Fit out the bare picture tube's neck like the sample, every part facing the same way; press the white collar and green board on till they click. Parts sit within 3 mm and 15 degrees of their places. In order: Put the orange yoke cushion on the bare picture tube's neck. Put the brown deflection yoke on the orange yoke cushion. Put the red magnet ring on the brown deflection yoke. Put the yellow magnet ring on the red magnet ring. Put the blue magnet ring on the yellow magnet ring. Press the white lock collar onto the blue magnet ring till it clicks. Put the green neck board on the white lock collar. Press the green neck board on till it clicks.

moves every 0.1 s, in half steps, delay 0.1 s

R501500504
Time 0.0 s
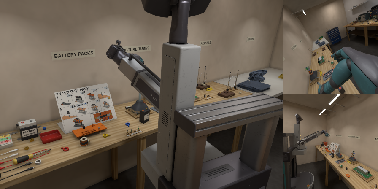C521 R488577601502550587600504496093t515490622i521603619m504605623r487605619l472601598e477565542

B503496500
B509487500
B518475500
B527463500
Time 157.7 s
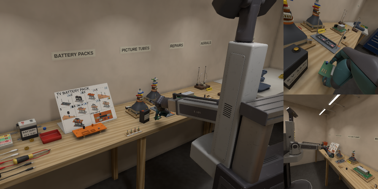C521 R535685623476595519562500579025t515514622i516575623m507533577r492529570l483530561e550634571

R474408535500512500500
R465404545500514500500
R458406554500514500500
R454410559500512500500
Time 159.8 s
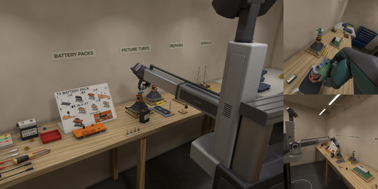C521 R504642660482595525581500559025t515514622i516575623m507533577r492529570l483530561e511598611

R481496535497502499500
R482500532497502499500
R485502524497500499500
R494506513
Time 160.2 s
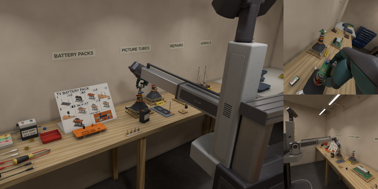C521 R500642666483596523581500559025t515514622i516575623m507533577r492529570l483530561e506597618

R500508506
R501508502
R501506502
hold
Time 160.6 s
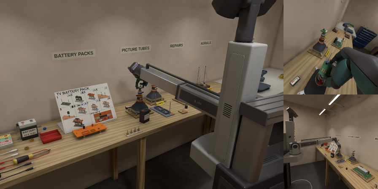C521 R499644667483596523581500559025t515514622i516575623m507533577r492529570l483530561e506599618

hold
R503500501
hold
hold
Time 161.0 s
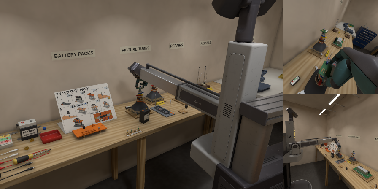C521 R500644667483596523581500559025t515514622i516575623m507533577r492529570l483530561e506599618

hold
hold
R503498501
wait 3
R503502501
R503504501
R503506501
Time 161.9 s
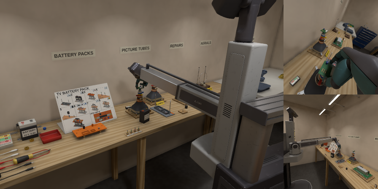C521 R500644667483596523581500559025t515514622i516575623m507533577r492529570l483530561e506599618

R503504501
hold
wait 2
Rt500504500i500496500m500500499
Rt499500500i500499500m500500499r500500499l500500501
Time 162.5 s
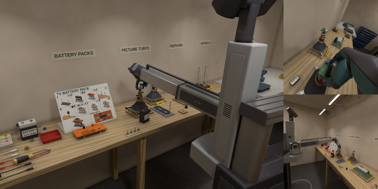C521 R500645667483596523581500559025t515514622i515575623m507533577r492529570l483530561e506600618

Rt500499500i500501500m500500501r500500499l500500501
Rm500500501r499500500l501500500
Rt500499500i500501500r499500500l501500500
Rt500498500i500501500r501500500
Rt500495500i500505500r501500500l500500501
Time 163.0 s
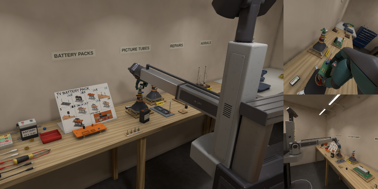C521 R500645667483596523581500559028t515512622i515577623m507533577r492529570l483530561e506600618

Rt500495500i500508500m500501503r500501503l500500502
Rt500498500i500508500m500502507l500500502
Rm500503508r499501503l499502505
Rr499501505l499502507
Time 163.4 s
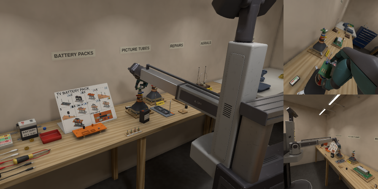C521 R500645667483596523581500559037t515508622i516586623m507535583r492530573l483531564e506600618

Rm500501503r500501503
R501498502m500501502r500501503
R501492502l500501502
R503486501
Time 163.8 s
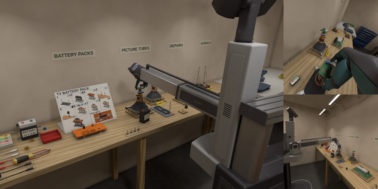C521 R500644667483596523581500559038t515508622i516586623m507536587r491531578l482532570e506599618

R502480499501500502500
R502478499503500503500
R499480498506500504500
R499484498506500504500
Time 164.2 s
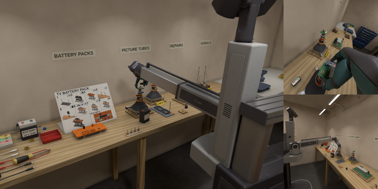C521 R499640666481595525581500559038t515508622i516586623m507536587r491531578l481533570e507596617

R499488498506500504500
hold
hold
R501498502
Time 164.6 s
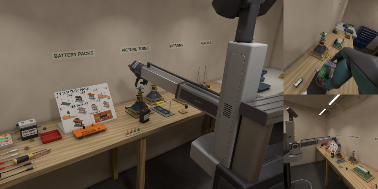C521 R499639666480594528581500559038t515508622i516586623m507536587r491531578l481533570e507595616

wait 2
R503500501t504503500i500504499m500500501
Rt530519499i501519495m499507514r499503505l500500502
Rt551542488i505533488m497547536r496523530l498505513
Rt548563470i508542477m497586526r493570537l487536531
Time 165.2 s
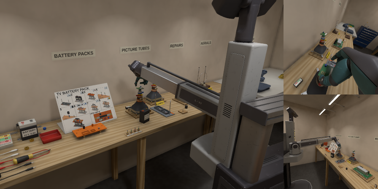C521 R499639666480594528581500559036t547526621i517605618m505549607r490537590l481533575e507595616

Rt518571456i509532477m500594497r493595513l479573519
Rt489557463i506518484r495582484l479577494
Rt482532477m501526484l490547484
Rt492509493i500498502m500506495
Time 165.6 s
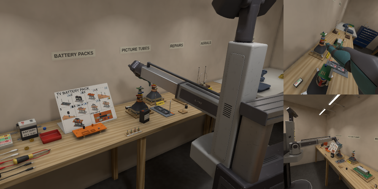C521 R499639666480594528581500559024t561601574i526638595m504642605r482636598l459614588e507595616

Rt497494506i494478518m499483511r500496503l501501499
Rt494479513i491448527m499439518r502460522l502483511
Rt483466513i493425519m501410498r506415511l509447514
Rt472458503i498440506m503420472r508409482l516430496
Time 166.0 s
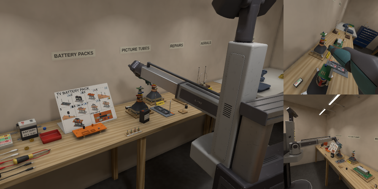C521 R499639666480594528581500559000t551583586i517586623m504582622r485594618l463594599e507595616

Rt473464495i501468498m502455466r506437462l516439475
Rm501484479l518471472
Rt491490496i500497499m501495492r501493487l508492486
Rt497497498m500498497r501498495l503497494
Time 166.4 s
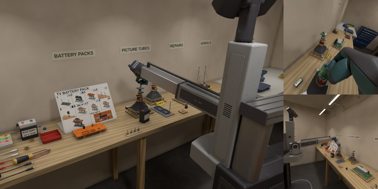C521 R499639666480594528581500559000t524547582i517555621m506537588r491532581l480533574e507595616

R503504501t497498498i500495499l501499498
R503510501l501499498
R503516501l500500498
R501524502
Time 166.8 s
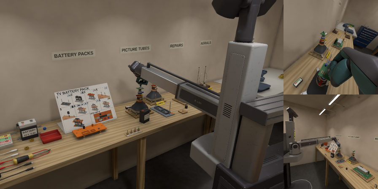C521 R499640666480594528581500559000t522545580i518550619m506536587r492531578l480532572e507597616

R501526502l500500499
R501526502
R503522501
R501526502
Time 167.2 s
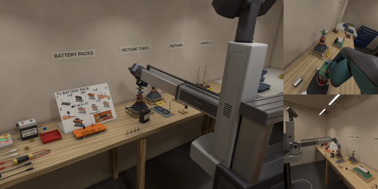C521 R499644666480594528581500559000t522545580i518548619m506536587r492531578l480532571e507600616

R500532500t499500500
R498536501
R496536499i499504501
Ri499506502
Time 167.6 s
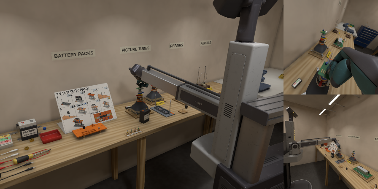C521 R500645667480593529581499559000t521545580i519545617m506536587r492531578l480532571e508601616

Ri499506502
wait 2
R492526496i498507503
R492518496i498508503
R492506496497500499500
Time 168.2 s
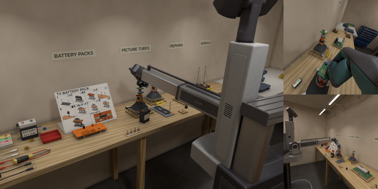C521 R500645667480594529581500559000t521545580i518546618m506536587r492531578l480532571e507601616

R496490495i498507502
R503474490i498507502
R515460482i499504501
R526458467i500498499
